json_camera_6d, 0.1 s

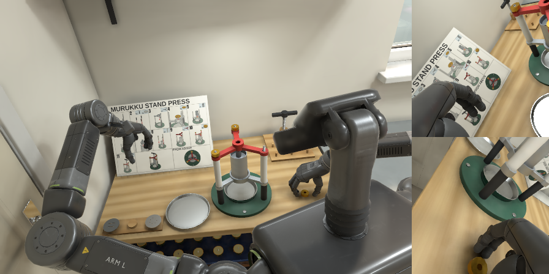R 356 199 1005, 11 81 57, -97 -4 25, 44, tips 15 17 125, 23 76 125, 6 76 125, -10 40 66, -22 39 60. L -206 48 881, 11 81 58, -47 55 -69, 59, tips 15 -10 124, 24 -84 125, 7 -84 125, -10 -41 66, -21 -39 60. Base. Camera 794, -11 -81 -58
{"right": {"position": [0.356, 0.199, 1.005], "rotation": [-0.230, 0.583, -0.779, -0.967, -0.045, 0.252], "gripper": 0.044, "thumb": [0.015, 0.017, 0.125], "index": [0.023, 0.076, 0.125], "middle": [0.006, 0.076, 0.125], "ring": [-0.010, 0.040, 0.066], "little": [-0.022, 0.039, 0.060]}, "left": {"position": [-0.206, 0.048, 0.881], "rotation": [0.874, 0.195, -0.444, -0.472, 0.554, -0.686], "gripper": 0.059, "thumb": [0.015, -0.010, 0.124], "index": [0.024, -0.084, 0.125], "middle": [0.007, -0.084, 0.125], "ring": [-0.010, -0.041, 0.066], "little": [-0.021, -0.039, 0.060]}, "base": [0.000, 0.000, 0.000]}

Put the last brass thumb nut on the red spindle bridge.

{"right": {"position": [0.356, 0.199, 1.005], "rotation": [-0.230, 0.583, -0.779, -0.967, -0.046, 0.252], "gripper": 0.029, "thumb": [0.015, 0.028, 0.125], "index": [0.023, 0.068, 0.125], "middle": [0.006, 0.068, 0.125], "ring": [-0.010, 0.040, 0.066], "little": [-0.021, 0.039, 0.060]}, "left": {"position": [-0.206, 0.048, 0.881], "rotation": [0.874, 0.194, -0.444, -0.472, 0.555, -0.685], "gripper": 0.059, "thumb": [0.015, -0.009, 0.124], "index": [0.024, -0.084, 0.125], "middle": [0.007, -0.084, 0.125], "ring": [-0.010, -0.041, 0.066], "little": [-0.021, -0.039, 0.060]}, "base": [0.000, 0.000, 0.000]}
